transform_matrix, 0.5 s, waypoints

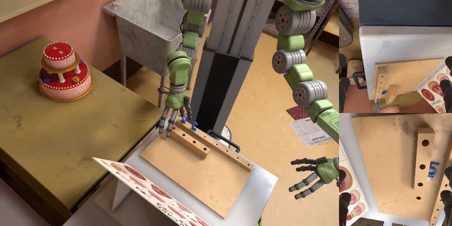R 507 -150 156, 29 15 -95, -89 40 -21, 126, tips 18 -74 146, 18 74 147, -18 74 147, -18 -74 147. L 577 345 114, 10 -58 -81, 95 -19 25, 126, tips 19 74 146, 18 -74 146, -18 -74 146, -18 74 146. Base. Camera 1152 -86 990, -63 -9 -77, -26 96 10
right matrix: -0.349 -0.892 0.288 0.507 -0.904 0.401 0.147 -0.150 -0.246 -0.210 -0.946 0.156; gripper: 0.126; thumb: 0.018 -0.074 0.146; index: 0.018 0.074 0.147; middle: -0.018 0.074 0.147; ring: -0.018 -0.074 0.147
left matrix: 0.295 0.951 0.097 0.577 0.796 -0.188 -0.576 0.345 -0.529 0.247 -0.812 0.114; gripper: 0.126; thumb: 0.019 0.074 0.146; index: 0.018 -0.074 0.146; middle: -0.018 -0.074 0.146; ring: -0.018 0.074 0.146
base: 0.000 0.000 0.000

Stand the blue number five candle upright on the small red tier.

right matrix: -0.330 -0.921 0.207 0.533 -0.898 0.374 0.231 -0.067 -0.290 -0.109 -0.951 0.101
left matrix: 0.295 0.951 0.097 0.577 0.795 -0.188 -0.577 0.346 -0.530 0.247 -0.811 0.114; thumb: 0.019 0.075 0.146
